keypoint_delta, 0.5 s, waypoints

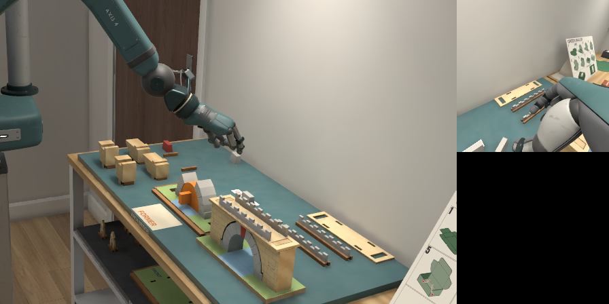R 35 515 1433, 31 83 47, 84 -1 -54, 30, tips 15 15 124, 15 78 125, 6 43 74. Base. Camera 732, 2 35 94, 100 -7 0

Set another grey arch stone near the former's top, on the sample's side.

R547654522508492509499494513t500500500i500500500m500500500
